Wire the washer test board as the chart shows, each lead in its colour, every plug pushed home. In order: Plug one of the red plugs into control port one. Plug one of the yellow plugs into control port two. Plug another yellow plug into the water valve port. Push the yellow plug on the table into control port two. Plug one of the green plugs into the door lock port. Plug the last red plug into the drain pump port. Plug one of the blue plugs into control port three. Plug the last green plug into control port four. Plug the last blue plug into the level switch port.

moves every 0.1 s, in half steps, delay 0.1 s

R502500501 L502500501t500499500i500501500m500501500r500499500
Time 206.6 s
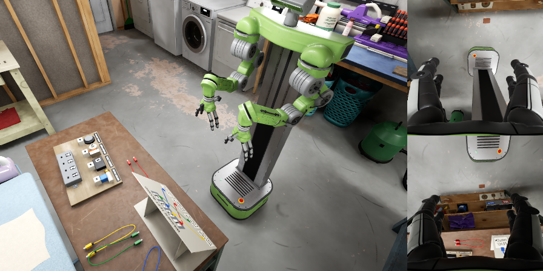C545 R517713494500600500562500422126t518426647i518574647m482574647r482426647e564678548 L557713440500600500438500578126t518574647i518426647m482426647r482574647e623678470

L495504494501500498500t500494500i500506500m500506500r500494500
L486512482502500494500t500488500i500512500m500512500r500488500
L465506466t500488500i500512500m500512500r500488500
L442488451500500497500t500491500i500511500m500511500r500489500
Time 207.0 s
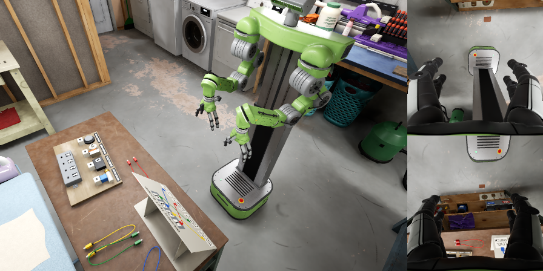C545 R517713494500600500562500422126t518426647i518574647m482574647r482426647e564678548 L553715436503600501438501579110t518563647i518437647m482437647r482563647e617677467

L428472433496500502500t500494500i500511500m500511500r500489500
L427460417491498508500t500495500i500511500m500511500r500489500
L442452404485496514500t500495500i500511500m500511500r500489500
L464446395478496516500t500494500i500511500m500511500r500489500
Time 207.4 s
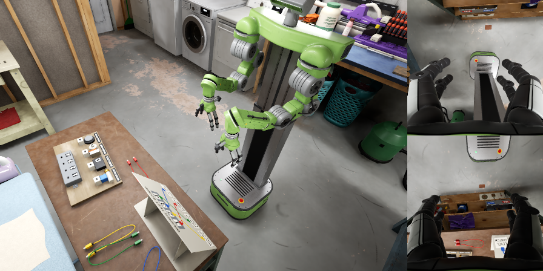C545 R516713494500600500562500422126t518426647i518574647m482574647r482426647e564678548 L538707419500600496437503578090t518556647i518449647m482449647r482551647e601672457

L489450392472494517500t500492500i500511500m500511500r500489500
L510454387467492518500t500492500i500511500m500511500r500489500
L524456385465490516500t500491500i500512500m500512500r500488500
R502498501 L530454387465490514500t500491500i500512500m500512500r500488500
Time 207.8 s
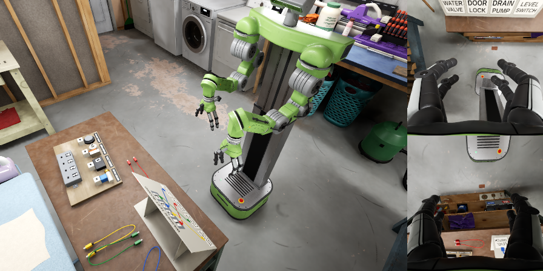C545 R517713494500600500562500422126t518426647i518574647m482574647r482426647e564678549 L538697394490596475432512572068t518546647i518462647m482462647r482538647e598674450

L533450390464490511500t500491500i500512500m500512500r500488500
L538446393466490509500t500490500i500511500m500511500r500489500
L546442399466488509500t500488500i500506500m500506500r500494500
L551438403466488509500t500488500i500505500m500505500r500495500
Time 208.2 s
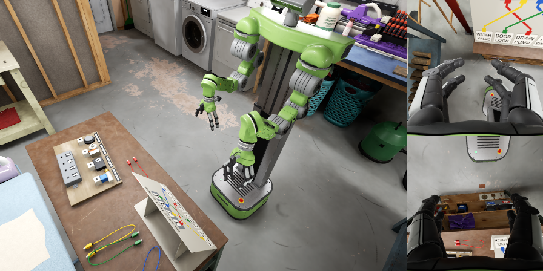C545 R516713494500600500562500422126t518426647i518574647m482574647r482426647e564678548 L546686369486587452426523563043t518534647i518475647m482475647r482525647e599676445

L557436408466488509500t500497499i500503499m500503499r500497499
L561434413465488506500t500491497i500516495m500516495r500484495
L564428418465488506500t500496500i500501500m500501500r500499500
L568426423466488505500t500494499i500506498m500506498r500494498
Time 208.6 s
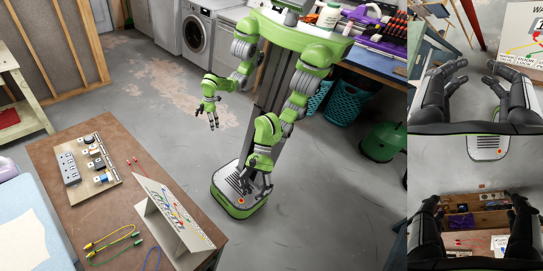C545 R517713494500600500562500422126t518426647i518574647m482574647r482426647e564678548 L558672349487572432419532549024t518524645i518484644m482484644r482516644e601677439

L573424430466488505500t500486496i500514494m500514494r500486494
L575422437466488505500t500500501i500495501m500495501r500505501
L579420442466488502500
L580420447467488500500t500507503
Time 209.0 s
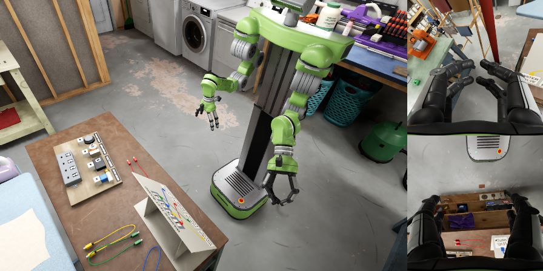C545 R517713494500600500562500422126t518426647i518574647m482574647r482426647e564678548 L574655334492553416415540534021t518520646i518483645m482483645r482517645e605676434

L582416454469488502500
L584416458469488502500
L585416467467488500500
L586416472467488500500
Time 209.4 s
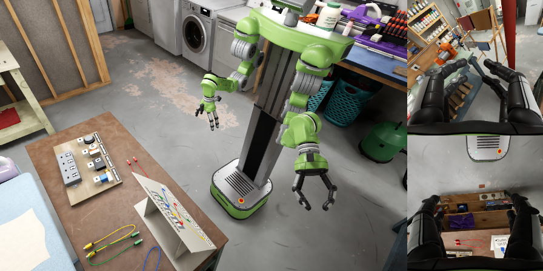C545 R517713494500600500562500422126t518426647i518574647m482574647r482426647e564678548 L593636323499533406412545516029t518523647i518478646m482478646r482523646e610675429

L583418480470488500500
L574428485474488498500
L559440492480490497500
L542458497484494498500
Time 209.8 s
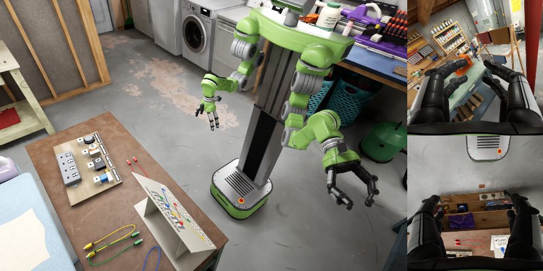C545 R517713494500600500562500422126t518426647i518574647m482574647r482426647e564678548 L609621319507515401412547501029t518523647i518477646m482477646r482523646e614674425

L524474501490496500500
L509488504
hold
hold
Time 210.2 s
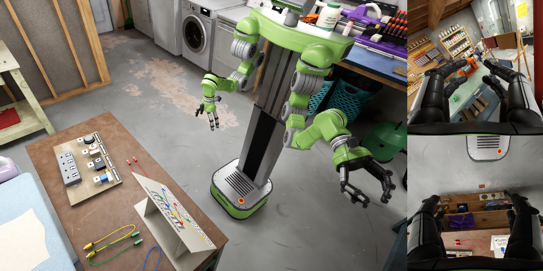C545 R517713494500600500562500422126t518426647i518574647m482574647r482426647e564678548 L612617319509511401412547497029t518523647i518477646m482477646r482523646e615674424

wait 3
L501496506
L502496507
hold
hold
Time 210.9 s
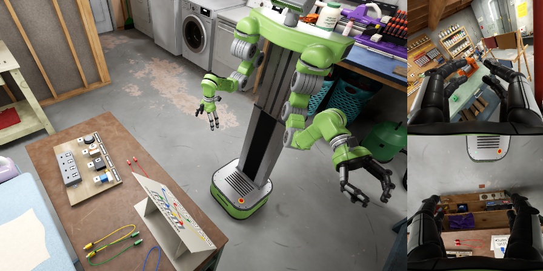C545 R517713494500600500562500422126t518426647i518574647m482574647r482426647e564678548 L612617319509511401412547497029t518523647i518477646m482477646r482523646e615674424

hold
R500496503t500506500i500494500m500494500r500506500
R500494503t500512500i500489500m500489500r500511500
Ri500489500m500489500r500511500
Rt500509499i500489499m500489499r500511499
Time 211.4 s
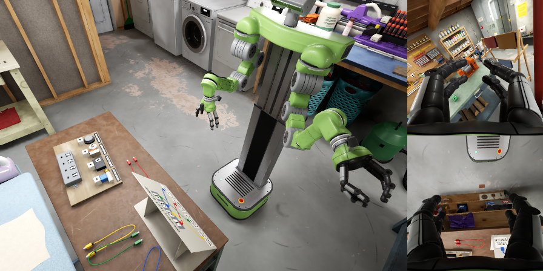C545 R517712494500600500562500422111t518437647i518564647m482564647r482436647e564677548 L612617319509511401412547497029t518523647i518477646m482477646r482523646e615674424

R500500503499500502500t500506500i500489500m500489500r500511500
Rt500505500i500489500m500489500r500511500
Rt500506500i500488500m500488500r500512500
Rt500507500i500489500m500489500r500511500
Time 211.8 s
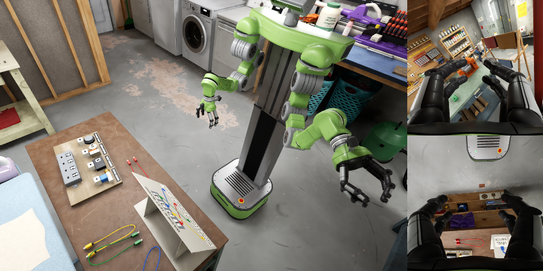C545 R517712494499600500562500422094t518443647i518553647m482553647r482447647e564678549 L612617319509511401412547497029t518523647i518477646m482477646r482523646e615674424

Rt500508500i500489500m500489500r500511500
Rt500508500i500488500m500488500r500512500
Rt500508500i500488500m500488500r500512500
R496500505502498501500t500509500i500488500m500488500r500512500
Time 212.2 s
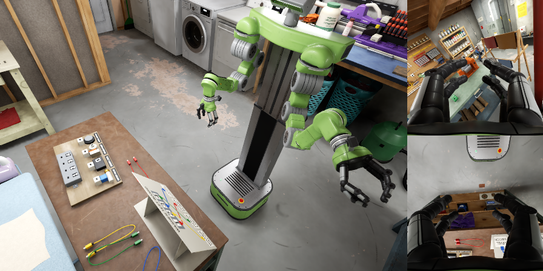C545 R517712494499600500562500422071t518452647i518539647m482539647r482461647e564678549 L612617319509511401412547497029t518523647i518477646m482477646r482523646e615674424

R491502508504496505500t500509500i500490500m500490500r500510500
R485506514507496510500t500510500i500495500m500495500r500505500
R478508516510494513500t500512500i500496500m500496500r500504500
R471508518514490515500t500502499i500497499m500497499r500503499
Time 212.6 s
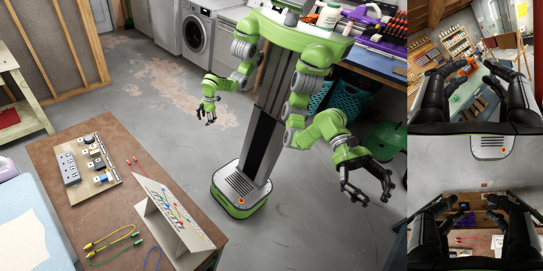C545 R514713496494600504564507423049t518464647i518529647m482529647r482471647e564679548 L612617319509511401412547497029t518523647i518477646m482477646r482523646e615674424

R465508524516488519500t500509498i500483495m500483495r500517495
R459506524518484523500t500503500i500499500m500499500r500501500e500506500
R453502522522482527500e498504499
R448500523524480531500t500501501e498504499
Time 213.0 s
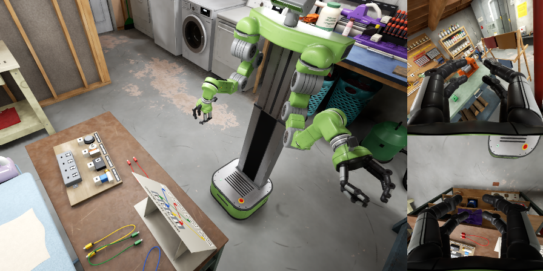C545 R505715500479596515569526433033t518472646i518521645m482521645r482479645e563680548 L612617319509511401412547497029t518523647i518477646m482477646r482523646e615674424

R442494521528478533500e500508500
R437486517530474537500t500502500e500508500
R434476511531470538500t500501500
R434466501534468541500
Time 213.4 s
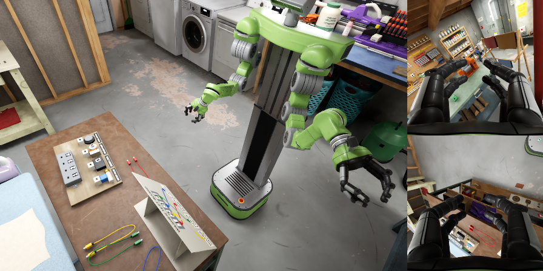C545 R491713504452583528569556454038t518473646i518527647m482527647r482473647e563681548 L612617319509511401412547497029t518523647i518477646m482477646r482523646e615674424

R436458492536466545500
R440450477540460547500
R444440461541456548500e500510500
R455432444544454551500e500506500
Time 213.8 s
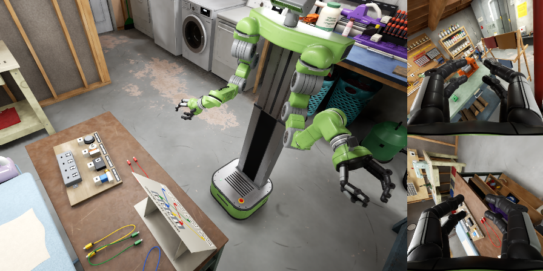C545 R476702500421553530554584492038t518473646i518527647m482527647r482473647e563684547 L612617319509511401412547497029t518523647i518477646m482477646r482523646e615674424

R469428424546450552500
R487430405549446552500
R507434385550444553500
R530440367552440554500
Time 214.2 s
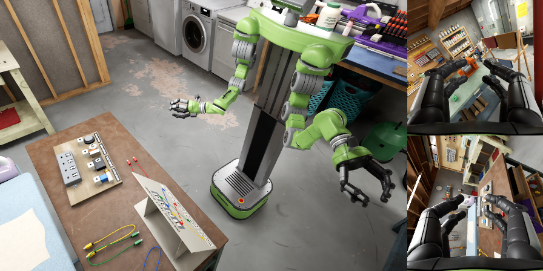C545 R470686481401512508514592537038t518473646i518527647m482527647r482473647e563687546 L612617319509511401412547497029t518523647i518477646m482477646r482523646e615674424

R555454354553438555500
R584470345556434555500
R610492340559432555500
R634520345561432556500
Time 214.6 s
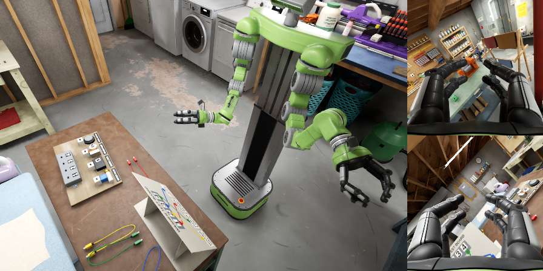C545 R484676447410480461458564564038t518473646i518527647m482527647r482473647e563690545 L612617319509511401412547497029t518523647i518477646m482477646r482523646e615674424

R650546358559430555500
R651564376558432549500
R634572398553436540500
R601570419547442528500
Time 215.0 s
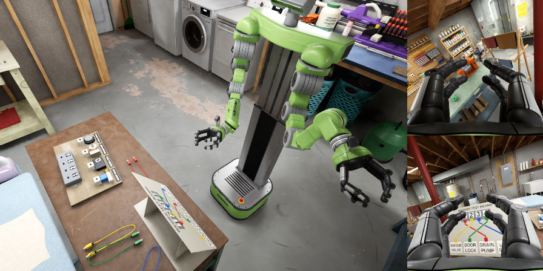C545 R517687416449479417414512550038t518473646i518527647m482527647r482473647e563692543 L612617319509511401412547497029t518523647i518477646m482477646r482523646e615674424

R567560438541450516500
R542550451537456508500
R526546465536460502500
R518544476537462500500e482490467
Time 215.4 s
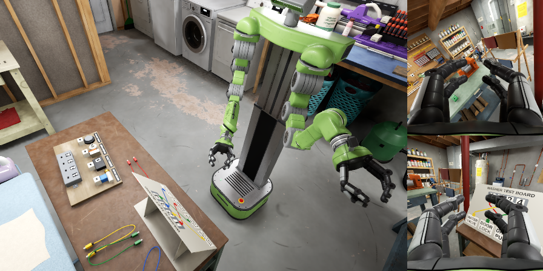C545 R531700402482502402402492518038t518473646i518527647m482527647r482473647e561692537 L612617319509511401412547497029t518523647i518477646m482477646r482523646e615674424

R512538484538464499500e480488463
R508528489538468496500e478484459
R507514490536472492500e475478454
R506510495537474490500
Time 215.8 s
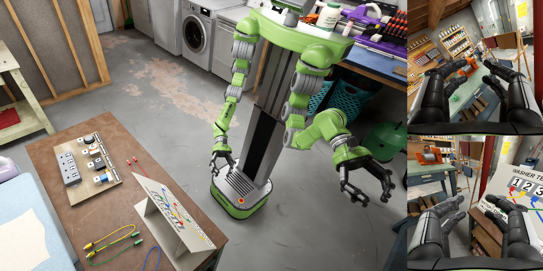C545 R534709398507529404401493491038t518473646i518527647m482527647r482473647e556689529 L612617319509511401412547497029t518523647i518477646m482477646r482523646e615674424

R505510504542476491500
R505514514546480495500
R499520524550486497500e478464453
R492522534550492500500e478470456
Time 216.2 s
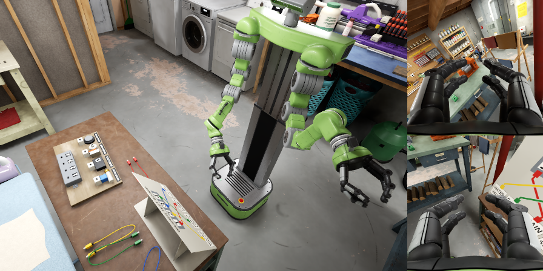C545 R536713399523556420403504475038t518473646i518527647m482527647r482473647e551682519 L612617319509511401412547497029t518523647i518477646m482477646r482523646e615674424

R482518541550494503500
R474510548549496505500
R469506552547500508500
R465500554546504509500e484466468
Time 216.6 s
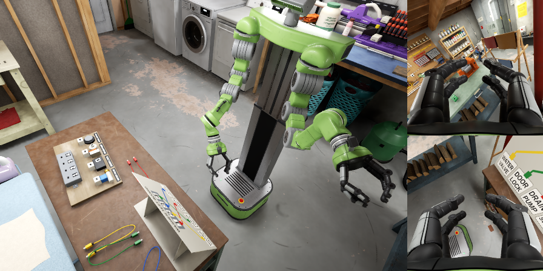C545 R530718410523583449404511475038t518473646i518527647m482527647r482473647e547673512 L612617319509511401412547497029t518523647i518477646m482477646r482523646e615674424

R463494555543504510500e484472471
R459488554539504512500
R459482552536506515500
R460480550534508515500
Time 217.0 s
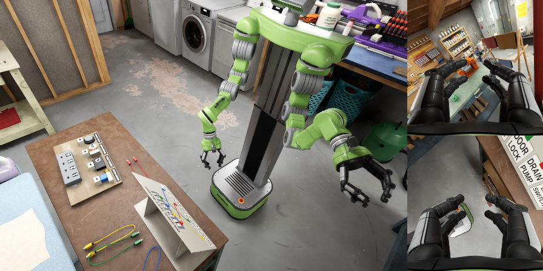C545 R522716420515595472402510481038t518473646i518527647m482527647r482473647e545667507 L612617319509511401412547497029t518523647i518477646m482477646r482523646e615673424

R462478547529506514500e490476480
R465476544526506512500
R467476540523506512500
R471478536520506513500
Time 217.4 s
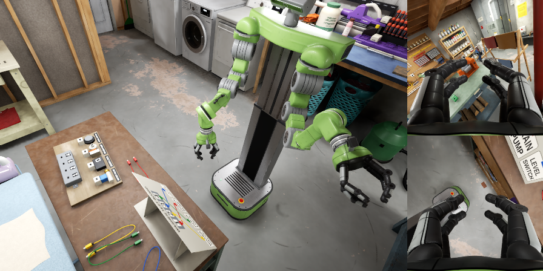C545 R513712430504600492401503488038t518473646i518527647m482527647r482473647e543661505 L612617319509511401412547497029t518523647i518477646m482477646r482523646e615674424

R476480529517504510500e496484489
R479480524513504510500e496490489
R486486519510504507500e496492492
R489488514506502505500e496494492
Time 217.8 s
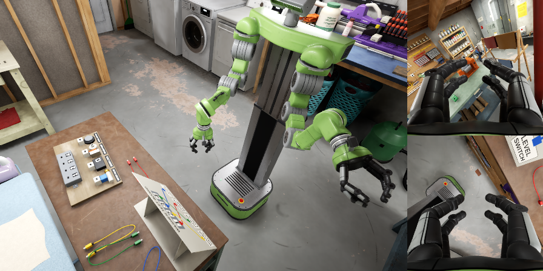C545 R508708436496600503400497492038t518473646i518527647m482527647r482473647e542659504 L612617319509511401412547497029t518523647i518477646m482477646r482523646e615674424

R494494511
R498498506502500501500
hold
hold
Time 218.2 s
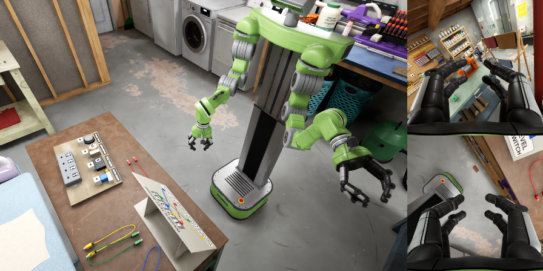C545 R506707438495600505400495492038t518473646i518527647m482527647r482473647e542658503 L612617319509511401412547497029t518523647i518477646m482477646r482523646e615674424

hold
hold
R501498506
R502496507
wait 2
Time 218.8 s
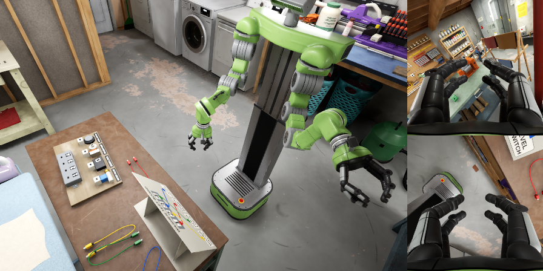C545 R507706438495600505400495492038t518473646i518527647m482527647r482473647e542658504 L612617319509511401412547497029t518523647i518477646m482477646r482523646e615674424

hold
B500499501
B502495503
B504489506
L495496506 B506482509
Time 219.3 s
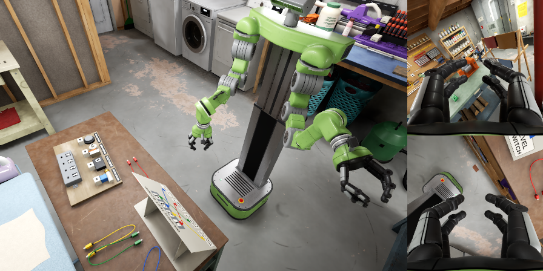C545 R506706438494600506401495491038t518473646i518527647m482527647r482473647e540658504 L613617320510511401412547496029t518523647i518477646m482477646r482523646e614674426

L491496508498500499500 B507475513
L493494509 B510469516
B512464519
B514459522
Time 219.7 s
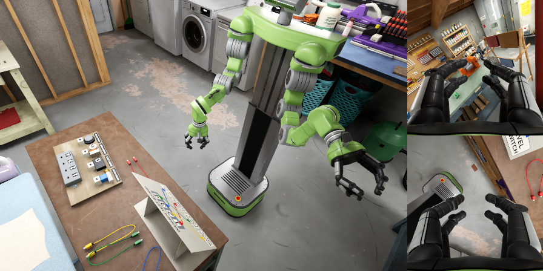C545 R499706441494600505401495487038t518473646i518527647m482527647r482473647e530658509 L610617327514510401412548493029t518523647i518477646m482477646r482523646e607674434

B515454525
B517449527
B518445529
B520442531
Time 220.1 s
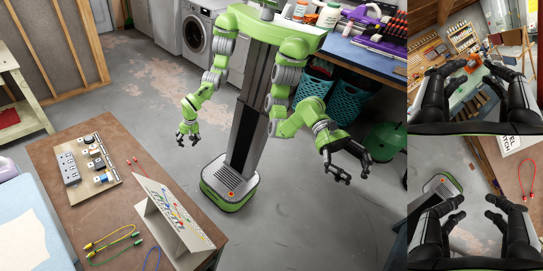C545 R488706444494600505402495480038t518473646i518527647m482527647r482473647e512658514 L607617339522510403413548486029t518523647i518477646m482477646r482523646e595674446

R497500506 B521439533
B522435535
B522434536
B523432536
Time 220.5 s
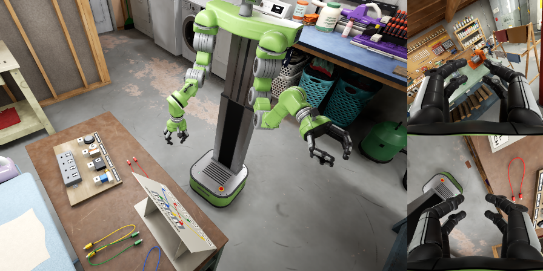C545 R471706447494600504405495470038t518473646i518527647m482527647r482473647e488658520 L601617355531510406415548477029t518523647i518477646m482477646r482523646e578674460

B524431537
B524431537
B523433536
B523433536
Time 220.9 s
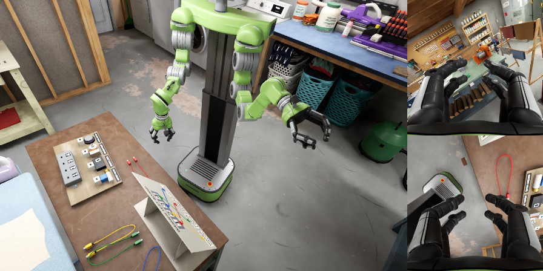C545 R451706449493600503409495458038t518473646i518527647m482527647r482473647e462658522 L591617374543510410419548467029t518523647i518477646m482477646r482523646e558674473

B523434536
B522436534
B521439532
B520442531
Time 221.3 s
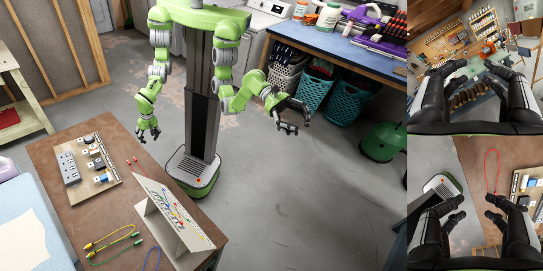C545 R434706448493600502414495449038t518473646i518527647m482527647r482473647e438658522 L582617388552510415423548458029t518523647i518477646m482477646r482523646e538674484

B518446529
B517450527
B515455524
B513460522
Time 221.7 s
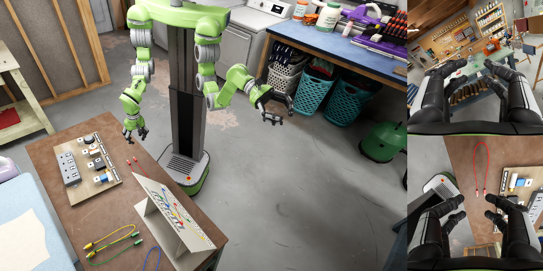C545 R422706446493600502418495443038t518473646i518527647m482527647r482473647e419658521 L574617398558510419426548453029t518523647i518477646m482477646r482523646e522674490

B511465519
B509471515
B507478512
B505484509
